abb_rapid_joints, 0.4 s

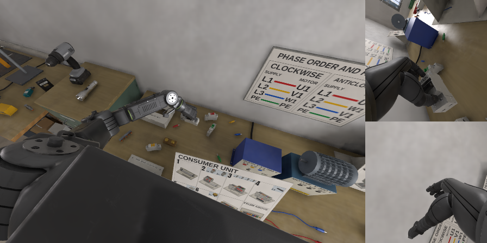R joints 3 75 46 132 56 -66 136, 450 -382 1521, 85 52 8, 53 -84 -15, 81, tips 13 -10 103, 18 89 104, 3 89 105, -11 90 102, -24 88 86. L joints 33 37 -51 82 82 -52 -83, 520 136 916, 33 -6 -94, 9 100 -3, 27, tips 12 -10 104, 12 -62 105, 5 -38 53, -8 -35 47, -19 -35 43. Torso joints 890. Base. Head 22 58. Camera 118 25 1546, 49 20 -85, 38 -93 0
T_ROB_R: MoveAbsJ [3.4,75.2,46.0,131.7,56.0,-65.6,136.2], vmax, fine, tool0;
T_ROB_R: g_MoveTo 80.6;
T_ROB_R: Set_thumb [12.5,-10.3,103.3];
T_ROB_R: Set_index [17.8,89.0,104.3];
T_ROB_R: Set_middle [3.3,89.5,105.3];
T_ROB_R: Set_ring [-10.5,89.9,102.2];
T_ROB_R: Set_little [-23.6,87.9,85.8];
T_ROB_L: MoveAbsJ [33.1,36.9,-50.6,81.7,82.3,-51.8,-83.4], vmax, fine, tool0;
T_ROB_L: g_MoveTo 27.0;
T_ROB_L: Set_thumb [12.2,-10.4,104.4];
T_ROB_L: Set_index [11.7,-62.1,105.0];
T_ROB_L: Set_middle [5.1,-37.9,53.0];
T_ROB_L: Set_ring [-8.2,-35.4,47.0];
T_ROB_L: Set_little [-18.5,-35.4,42.9];
Set_torso [890.4];
Set_base [0.0,0.0,0.0];
Set_head [22.1,57.9];

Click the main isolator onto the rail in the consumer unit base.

T_ROB_R: MoveAbsJ [3.7,74.2,47.3,132.5,56.8,-66.9,135.3], vmax, fine, tool0;
T_ROB_L: MoveAbsJ [32.6,37.7,-50.6,83.6,81.7,-51.5,-82.3], vmax, fine, tool0;
T_ROB_L: g_MoveTo 12.1;
T_ROB_L: Set_thumb [12.7,-33.3,100.4];
T_ROB_L: Set_index [14.9,-41.2,99.1];
T_ROB_L: Set_middle [5.1,-37.9,52.9];
T_ROB_L: Set_ring [-8.3,-35.5,46.8];
T_ROB_L: Set_little [-18.3,-35.5,43.0];
Set_base [-58.4,-1.0,0.0];
Set_head [22.0,57.9];
